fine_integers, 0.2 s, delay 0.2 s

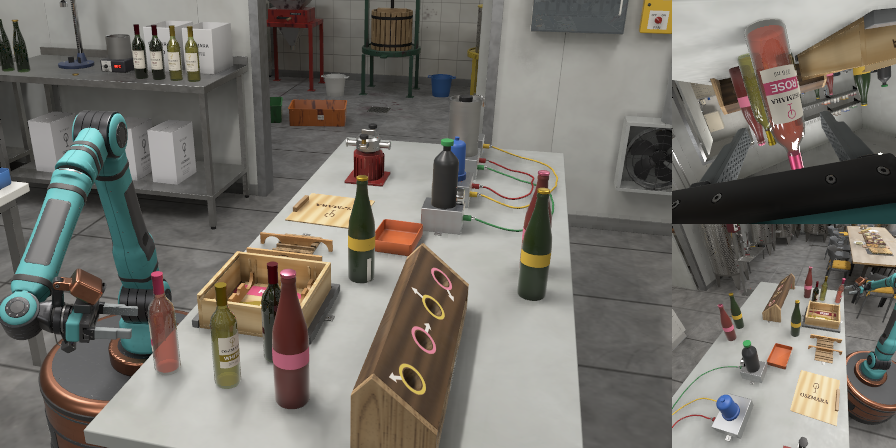R 357 -543 126, 92 36 -14, -36 93 0, 84. Base. Camera 1142 -1710 938, -24 88 -40, 97 26 0
35707,-54296,12593,-3176,16854,2729,8388,0,0,0

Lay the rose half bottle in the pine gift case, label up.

38677,-53265,10676,-3331,16842,2893,8388,3,2,3
